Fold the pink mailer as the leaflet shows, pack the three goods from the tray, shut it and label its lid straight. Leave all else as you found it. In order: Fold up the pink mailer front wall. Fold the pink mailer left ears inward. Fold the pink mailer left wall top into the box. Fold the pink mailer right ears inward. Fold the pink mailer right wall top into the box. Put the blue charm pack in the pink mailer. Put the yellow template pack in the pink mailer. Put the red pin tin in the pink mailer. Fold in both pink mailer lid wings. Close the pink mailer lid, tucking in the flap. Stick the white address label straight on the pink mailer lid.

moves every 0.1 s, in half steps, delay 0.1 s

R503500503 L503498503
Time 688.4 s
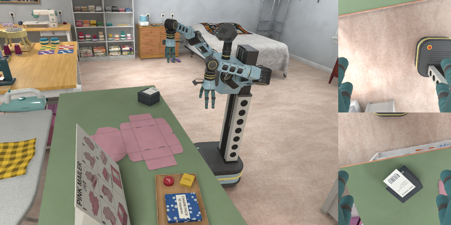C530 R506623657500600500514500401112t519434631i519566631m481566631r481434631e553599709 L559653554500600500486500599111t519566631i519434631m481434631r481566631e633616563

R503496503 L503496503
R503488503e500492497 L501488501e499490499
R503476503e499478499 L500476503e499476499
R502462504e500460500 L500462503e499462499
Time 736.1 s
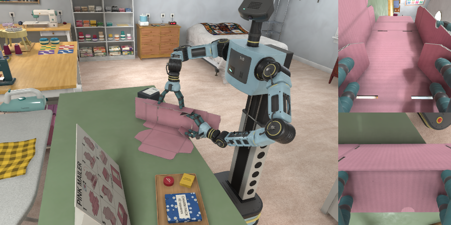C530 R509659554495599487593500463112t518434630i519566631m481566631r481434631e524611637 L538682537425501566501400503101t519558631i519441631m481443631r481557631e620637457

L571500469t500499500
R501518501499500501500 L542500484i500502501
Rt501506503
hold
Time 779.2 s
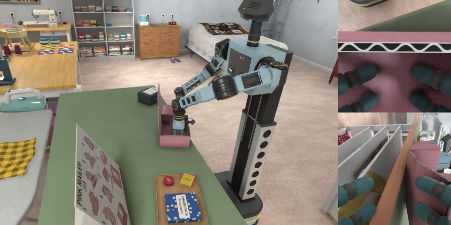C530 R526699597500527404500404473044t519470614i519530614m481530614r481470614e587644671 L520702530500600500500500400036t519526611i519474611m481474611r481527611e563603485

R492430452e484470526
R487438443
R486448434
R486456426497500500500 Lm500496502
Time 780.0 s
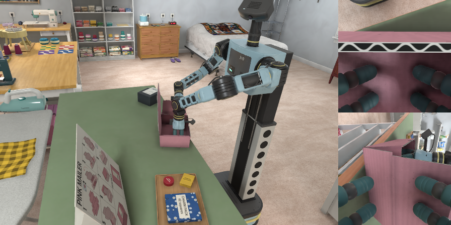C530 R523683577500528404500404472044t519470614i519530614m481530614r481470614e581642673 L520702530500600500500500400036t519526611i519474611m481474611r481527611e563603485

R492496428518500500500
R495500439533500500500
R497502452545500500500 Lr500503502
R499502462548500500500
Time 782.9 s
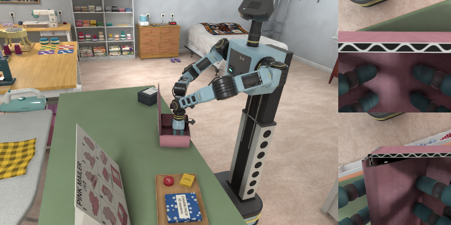C530 R521695562499600500500500400041t519473611i519530614m481530614r481473611e542643635 L520702530500600500500500400036t519526611i519474611m481474611r481526611e563603485

R499522510r500503499
R500522508t500499501r500504499
R500520508
R499516507r500506499
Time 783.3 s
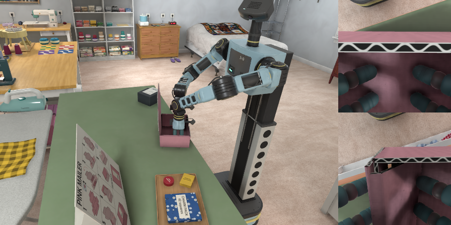C530 R521697563499600500500500400043t519471613i519531615m481530614r481476610e543643636 L520702530500600500500500400036t519526611i519474611m481474611r481526611e563603485

R500512506
R500506503r500505500
R500502503r500505500
Rr500505500
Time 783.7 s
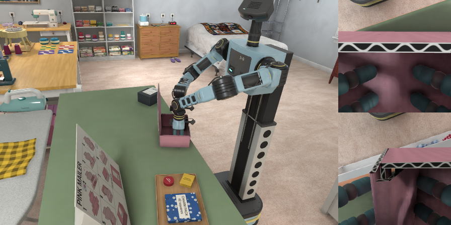C530 R521699564499600500500500400044t519471613i519531615m481530614r481482609e543644637 L520702530500600500500500400036t519526611i519474611m481474611r481526611e563603485

R500500503r500505500
Rt500504498i500494498m500494498r500504497
R500498500t500511495i500482493m500483493r500511492
R500498500t500516491i500473485m500474485r500517485
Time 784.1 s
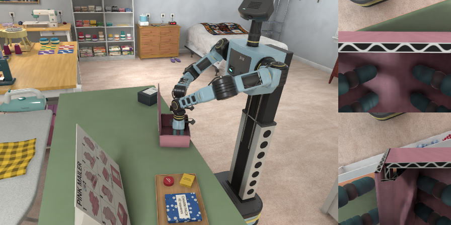C530 R521699565500600500500500400042t519472612i519531615m481530614r481486609e543644638 L520702530500600500500500400036t519526611i519474611m481474611r481526611e563603485

R500496500497500500500t500514492i500475485m500475485r500518484
R500496500492498500500t500507496i500480487m500479487r500517484
R500494500482498500500t500502499i500484489m500484489
R501492496475498501500t500505497i500487489m500487489r500517487
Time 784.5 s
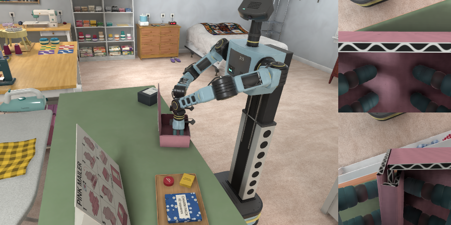C530 R521700565500600499499499400009t519487606i519512608m481512608r481490606e544644639 L520702530500600500500500400036t519526611i519474611m481474611r481526611e563603485

R501490496470498500500t500510493i500487487m500487487r500526483
R500490497470498500500
R500492497467498500500t500507494m500486486
R501492496467498500500t500505496i500485485m500484484r500524481
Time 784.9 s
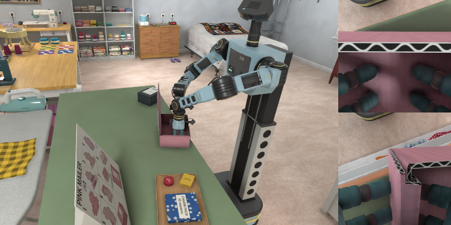C530 R521699565500599484499484401003t519491605i519511608m481512608r481493608e546644646 L520702530500600500500500400036t519526611i519474611m481474611r481526611e563603485

R501494496467496500500t500504497i500484483m500483482r500524480
R501494496467496500500t500503497i500484482m500483481
R501494496467496500500m500482480r500524479
R501494496470496500500i500483480m500482479
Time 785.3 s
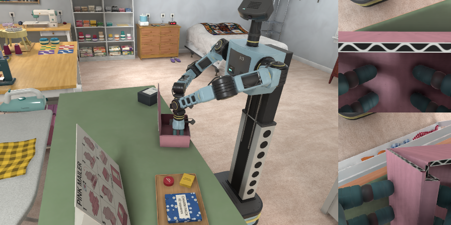C530 R521699565499594466499466406004t519493604i519513610m481513610r481493608e551643654 L520702530500600500501500400036t519526611i519474611m481474611r481526611e563603485

R501494496479496500500t500502498
Rm500481477
Rt500501499i500482478
hold
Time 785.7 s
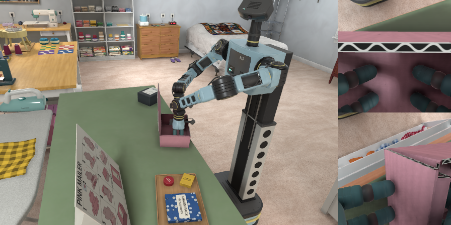C530 R521699565499591458499458409004t519493604i519514610m481514611r481493608e553642657 L520702530500600500501500400036t519526611i519474611m481474611r481526611e563603485

Rt500501500r500524480
Rm500481476
Ri500482477
hold
R501494496501496499500t500500501m500480475
R501496496508494500500
R501496496521494500500
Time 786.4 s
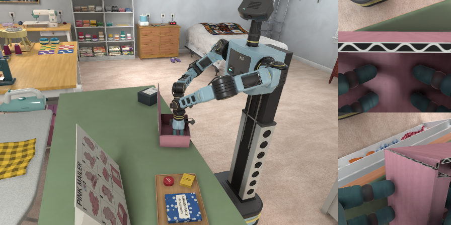C530 R521699565500591459499459409004t519493605i519514610m481514611r481493608e553642657 L520702530500600500501500400036t519526611i519474611m481474611r481527611e563603485

R500498497530494500500
R500498497538496499500i500482477
R500500497543496500500
R500498497543496500500i500483479m500482477
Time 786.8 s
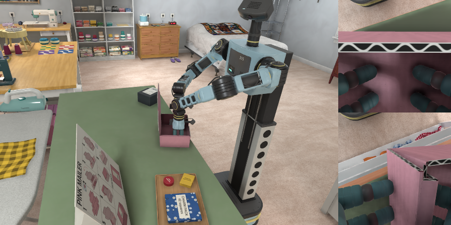C530 R521699565500597475499475403004t519492605i519512608m481513609r481493608e549643651 L520702530500600500501500400036t519526611i519474611m481474611r481527611e563603485

R500498500540496501500m500483479
R501498499530496500500i500484482
R500498497521496500500r500524479
R500498497514496499500t500502500i500485483m500484481r500524478
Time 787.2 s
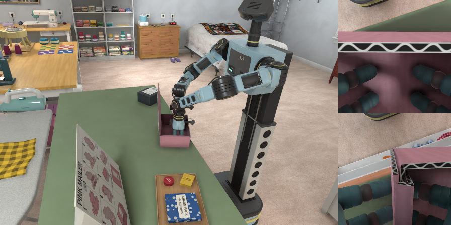C530 R521699566500600496499496400004t519491606i519511607m481512607r481493609e545644641 L520702530500600500501500400036t519526611i519474611m481474611r481526611e563603485

Rm500484482
Rr500524477
Ri500485484 Lr500502501
Rr500524476
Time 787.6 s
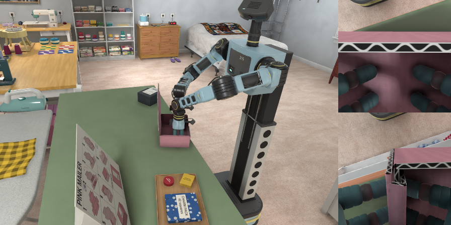C530 R521699566500600500500500400004t519491607i519511606m481512607r481493609e543644638 L520702530500600500501500400036t519526611i519474611m481474611r481526611e563603485

hold
R500500497t500499501i500489488m500488487r500522480
R500504500t500496503i500492492m500491491r500519485
R500506503t500496503i500495494m500493493r500517487
R500508503i500496496m500495495r500516489
R500512506t500500497i500498498m500497498r500513494
R500514506t500500497i500498499m500498499r500511496
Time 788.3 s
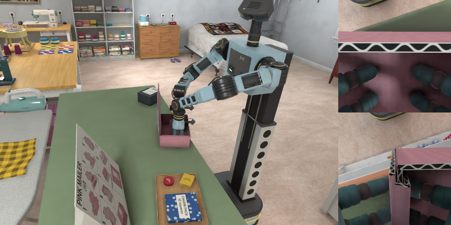C530 R521699566499600500500500400010t519487609i519513606m481514607r481494608e544643639 L520702530500600500501500400036t519526611i519474611m481474611r481526611e563603485

Rt500500498i500498499r500510496
R500514503501498499500t500499500i500498499m500497499r500509496
R500512500t500499501i500498500m500497499r500508497 Lt500504503
R500510494t500499501i500498500m500498499
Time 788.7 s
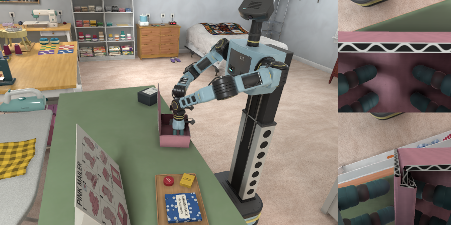C530 R521700567499600499500499400012t519487607i519515607m481515607r481495608e544643640 L520702530500600500501500400036t519526611i519474611m481474611r481526611e563603485

R501508493m500498500
Ri500498500
Rr500508498
Rt500499500
hold
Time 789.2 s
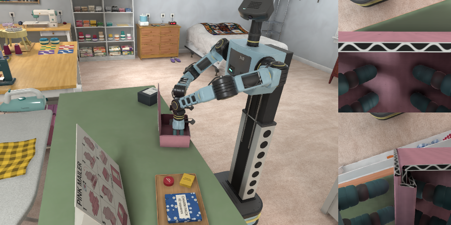C530 R521699567499600499500499400013t519486607i519515607m481516608r481495609e544644639 L520702530500600500501500400036t519526611i519474611m481474611r481527611e563603485

Ri500499500r500508497
hold
hold
hold
hold
hold
hold
hold
Lt500504502
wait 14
Rt500501500i500497499m500496499r500509496 L504478498500500500500
Rt500506496i500490494m500490493r500515490 L504440498e501452487
Rt500510492i500484488m500483487r500520483 L501402496m500498501r500501500
Rt500509492i500483486m500482485r500522480 L505382491t500499499i500501499m500501499r500499500
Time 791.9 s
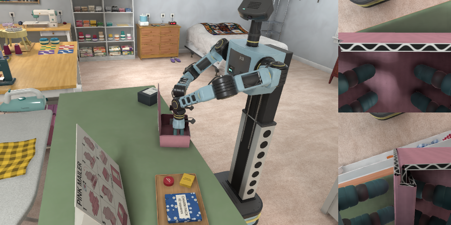C530 R521700566499600499500499400009t519489605i519514607m481515607r481495608e544644639 L520697530500600500500500400041t519529613i519471613m481472612r481527612e564598483

Rt500506495i500484487m500483486 L516384474t500498498i500503497r500499499
R500506494501496499500t500504496 L530396452
R492500482501490499500 L545418425m500501499
R483496466501482499500 L560442403
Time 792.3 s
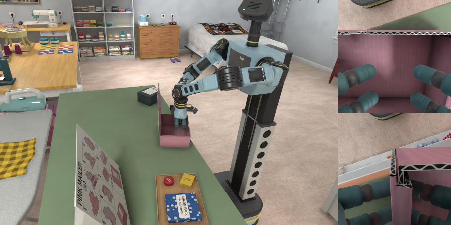C530 R521700566499600499499499400004t519493604i519513606m481513607r481495608e544644639 L522681527499600500501500400037t519527611i519473611m481473612r481526611e567589477

R471494445501474499500i500486488 L569460390
R464494430501470499500 L573468385
R456496420500466500500 L574470387
R453498418500466500500 L576472388e610506416
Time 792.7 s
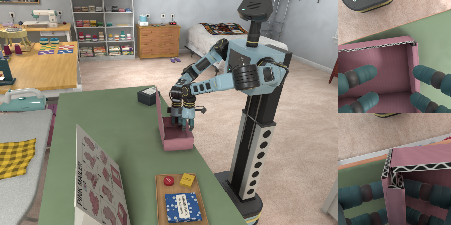C530 R516699559500600500511500401003t519492605i519512606m481514607r481496609e541643631 L531673511499600500501500400037t519527611i519474611m481473611r481526611e579582463

R459502426500468500500 L574472387e624520418
R465504440500474500500 L576474385e632532428
R480504463 L576474385e637538440
R490502481m500483485 L576474385e636540456
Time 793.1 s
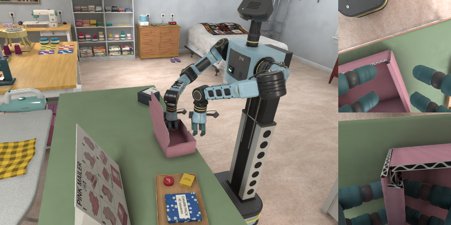C530 R509699546500600500528500404003t519492605i519512606m481514607r481496609e537639617 L543669492499600501500501400036t519527611i519474611m481473611r481526611e599584449

L573474385
R500502500 L574474387
R501502501500498500500 L573472385
Ri500486488 L570474391
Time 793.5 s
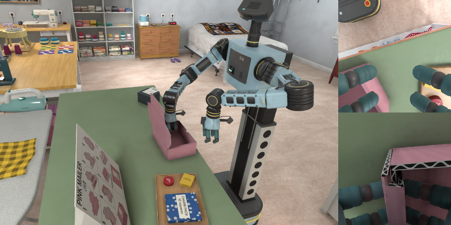C530 R508699544500600500530500405003t519492605i519512606m481514607r481496609e537639615 L556664472499600501500501400036t519527611i519474611m481473611r481526611e627591443

L551482422
L530490457
hold
hold
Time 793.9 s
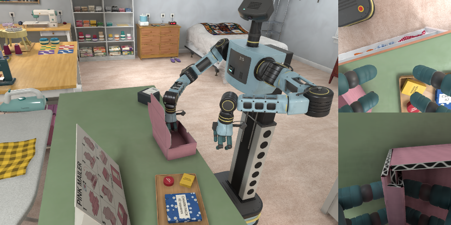C530 R508700544499600500531500405003t519492605i519512606m481514607r481496609e537639615 L563662460499600501501501400036t519527611i519474611m481473611r481526611e637594443

hold
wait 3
L502498504
L500498506
hold
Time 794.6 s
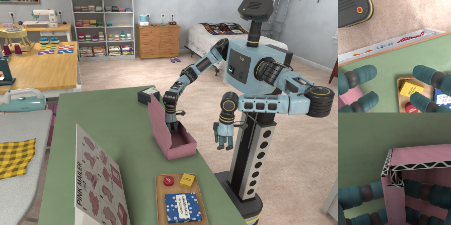C530 R508700544499600500531500405003t519492605i519512606m481514607r481496609e537639615 L564661459500600500501500400036t519527611i519474611m481473611r481526611e638595443

hold
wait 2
Rt500502498i500493495m500490493r500512491
Rt500501500i500501500m500501500r500501500
Rt500498500i500502500m500502500r500498500
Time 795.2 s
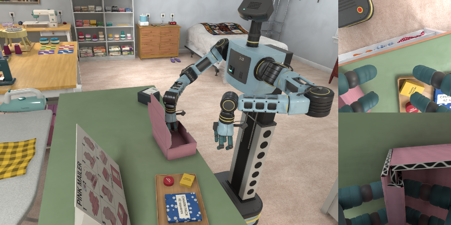C530 R508700544499600500531500405004t519492605i519512607m481515607r481495609e537639615 L563661459500600500501500400036t519527611i519474611m481473611r481526611e637595443

Rt500496500i500504500m500504500r500496500
Rt500489501i500510500m500509501r500484499
Rt500484504i500515505m500514506r500476501
Rt500488504i500510504m500510505r500481502
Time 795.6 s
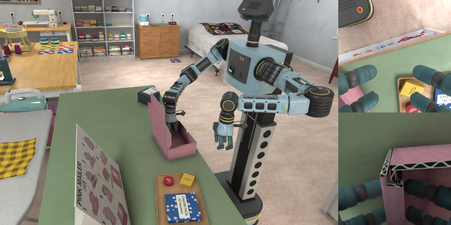C530 R508700544500600500531500405019t519484607i519519607m481521608r481486609e537639614 L563661459500600500501500400036t519527611i519474611m481473611r481526611e637595443

Rm500503501r500491501
Rm500499499
R500498503t500499501
R500490503r500500501
R499474504
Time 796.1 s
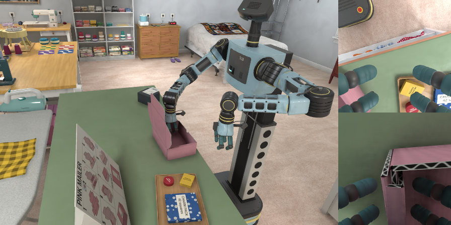C530 R508700544500600500531500405036t519474610i519527611m481526611r481474610e537639615 L563661459500600500501500400036t519527611i519474611m481473611r481526611e638595443

R500454506
R501434501
R504422496
R505418488
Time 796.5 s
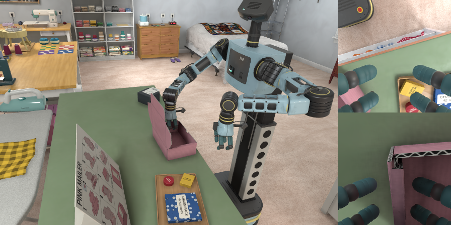C530 R508694544500600500531500405036t519474611i519527611m481526611r481474611e536637616 L563661459500600500501500400036t519527611i519474611m481473611r481526611e638595443

R504430474
R500456455
R500480452
R501494466
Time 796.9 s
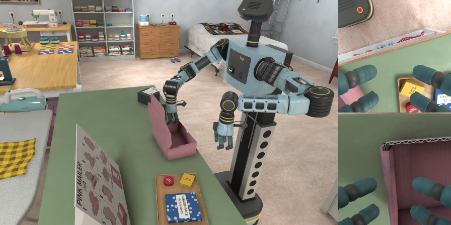C530 R508683540500600500531500405036t519474611i519527611m481526611r481474611e534634612 L563661459500600500501500400036t519527611i519474611m481473611r481526611e638595443

hold
hold
R501498501
hold
